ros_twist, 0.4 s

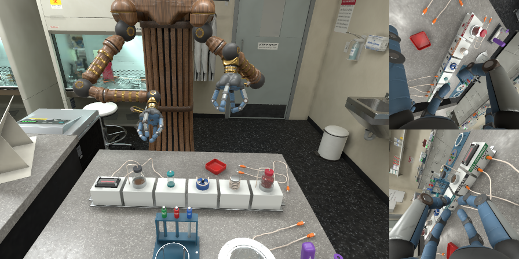R 620 -22 211, 90 6 -44, -44 27 -86, 30, tips 0 -25 179, 25 0 179, 0 25 179, -25 0 179. L 648 370 374, 47 -1 -88, 27 96 13, 35, tips 0 28 162, 146 0 158, 0 -27 162, -146 0 157. Base. Camera 1658 226 812, -88 -1 -47, -2 100 2

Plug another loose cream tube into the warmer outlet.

right_twist: {linear: {x: 0.000, y: 0.002, z: 0.000}, angular: {x: 0.00, y: 0.00, z: 0.00}}
right_gripper: {position: 0.030}
right_thumb: {thumb_x: 0.000, thumb_y: 0.000, thumb_z: 0.000}
right_index: {index_x: 0.000, index_y: 0.000, index_z: 0.000}
right_middle: {middle_x: 0.000, middle_y: 0.000, middle_z: 0.000}
right_ring: {ring_x: 0.000, ring_y: 0.000, ring_z: 0.000}
left_twist: {linear: {x: 0.000, y: 0.002, z: -0.001}, angular: {x: -0.01, y: 0.00, z: 0.00}}
left_gripper: {position: 0.036}
left_thumb: {thumb_x: 0.000, thumb_y: 0.000, thumb_z: 0.000}
left_index: {index_x: 0.000, index_y: 0.000, index_z: 0.000}
left_middle: {middle_x: 0.000, middle_y: 0.000, middle_z: 0.000}
left_ring: {ring_x: 0.000, ring_y: 0.000, ring_z: 0.000}
cmd_vel: {linear: {x: 0.001, y: 0.271}, angular: {z: -0.003}}
